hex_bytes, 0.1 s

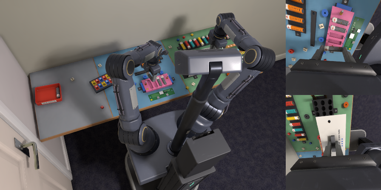R 431 1005 903, 0 100 0, 35 0 -94, 13. L 85 1098 792, 0 100 0, 49 0 -87, 62. Base. Camera 1202, 3 86 51, 100 -4 0

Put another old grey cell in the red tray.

800800800800800800FF06F87738027FE80A67C8BB800800800
